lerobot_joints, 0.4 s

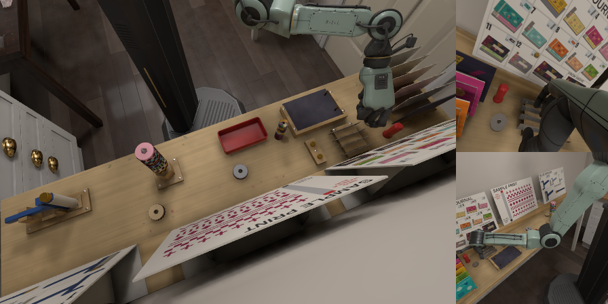R joints 7 24 75 -36 -80 68, 687 -190 77, 7 -4 -100, 28 -96 6, 31, tips 22 22 131, 21 91 132, 8 52 90, -13 48 80. Torso joints 702. Base. Camera 359 -653 740, -12 34 -93, 97 22 -4
{"j1.pos": 7.3, "j2.pos": 23.9, "j3.pos": 75.4, "j4.pos": -35.7, "j5.pos": -80.3, "j6.pos": 67.8, "grip.pos": 27, "thumb_x.pos": 21.7, "thumb_y.pos": 21.6, "thumb_z.pos": 130.7, "index_x.pos": 21.4, "index_y.pos": 90.8, "index_z.pos": 132.1, "middle_x.pos": 7.6, "middle_y.pos": 52.2, "middle_z.pos": 89.5, "ring_x.pos": -13.4, "ring_y.pos": 48.3, "ring_z.pos": 80.0, "t1.pos": 701.5, "forward.pos": 0.0, "left.pos": 0.0, "turn_left.pos": 0.0}

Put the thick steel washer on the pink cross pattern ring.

{"j1.pos": 6.1, "j2.pos": 31.7, "j3.pos": 57.4, "j4.pos": -33.4, "j5.pos": -71.3, "j6.pos": 66.2, "grip.pos": 26, "thumb_x.pos": 21.6, "thumb_y.pos": 21.6, "thumb_z.pos": 130.6, "index_x.pos": 21.5, "index_y.pos": 90.8, "index_z.pos": 132.3, "middle_x.pos": 7.5, "middle_y.pos": 52.3, "middle_z.pos": 89.6, "ring_x.pos": -13.4, "ring_y.pos": 48.3, "ring_z.pos": 80.1, "t1.pos": 701.5, "forward.pos": 0.0, "left.pos": 0.0, "turn_left.pos": 0.0}
